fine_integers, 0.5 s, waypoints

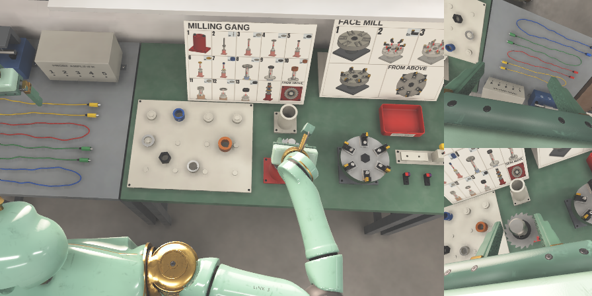R 388 -550 260, 62 -12 -78, -18 -98 0, 55. L 481 156 415, 0 0 -100, 0 100 0, 110. Base. Camera 11 -350 1301, 34 0 -94, -5 -100 -1
38808,-54963,25985,28939,-2700,10208,5473,48127,15611,41516,22,-31405,0,11000,0,0,0

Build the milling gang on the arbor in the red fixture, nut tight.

42416,-48316,30480,28952,-2685,10196,6573,48141,15611,41507,20,-31403,3,11000,2,-6,-1
